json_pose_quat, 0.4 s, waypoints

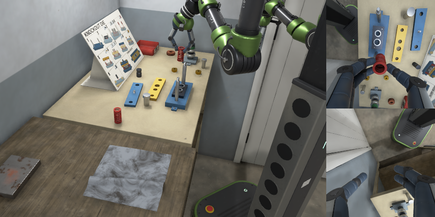R 446 -301 167, 0 0 -100, -50 87 0, 60, tips 0 -39 145, 12 38 146, -12 38 146. L 441 206 214, -1 1 -100, 69 72 0, 21, tips 0 19 144, 12 -19 146, -12 -18 146. Base. Camera -510 874 671, 70 -44 -56, -50 -86 4
{"right": {"position": [0.446, -0.301, 0.167], "rotation": [0.001, -0.258, 0.966, 0.002], "gripper": 0.060, "thumb": [0.000, -0.039, 0.145], "index": [0.012, 0.038, 0.146], "middle": [-0.012, 0.038, 0.146]}, "left": {"position": [0.441, 0.206, 0.214], "rotation": [0.005, -0.373, -0.928, -0.002], "gripper": 0.021, "thumb": [0.000, 0.019, 0.144], "index": [0.012, -0.019, 0.146], "middle": [-0.012, -0.018, 0.146]}, "base": [0.000, 0.000, 0.000]}

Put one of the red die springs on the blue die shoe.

{"right": {"thumb": [0.000, -0.040, 0.145], "index": [0.012, 0.037, 0.146], "middle": [-0.012, 0.037, 0.146]}, "left": {"position": [0.446, 0.176, 0.206], "rotation": [0.004, -0.398, -0.917, 0.006], "gripper": 0.006, "thumb": [0.000, 0.010, 0.142], "index": [0.012, -0.011, 0.144], "middle": [-0.012, -0.010, 0.143]}}
